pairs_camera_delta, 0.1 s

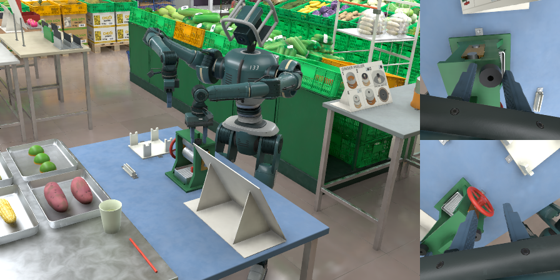R -186 -168 2123, -3 92 40, -9 -40 91, 40. L -48 3 1957, -4 92 40, -96 8 -26, 40. Base. Camera 1861, 3 -92 -40

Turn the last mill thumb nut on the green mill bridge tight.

R: position x=+0 y=+0 z=+0 | L: position x=+0 y=+0 z=+0 rotation rx=+1.4 ry=-26.1 rz=-11.4
